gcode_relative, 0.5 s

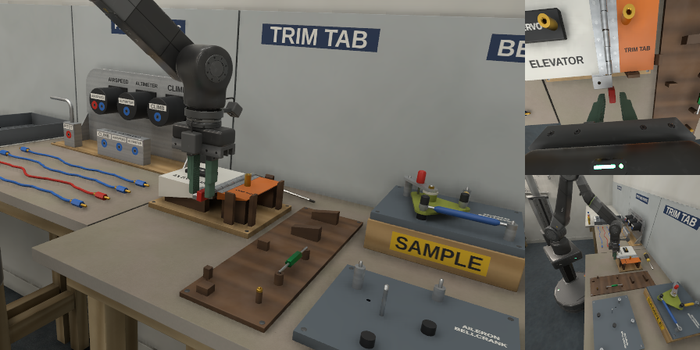R 472 259 86, 1 0 -100, 87 -49 1, 26. Base. Camera 570 -485 345, 2 96 -29, 100 0 8

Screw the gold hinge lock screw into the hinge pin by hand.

G91 G1 X30.6 Y-63.5 Z19.2 A0.0 B0.1 C15.8 S25.9
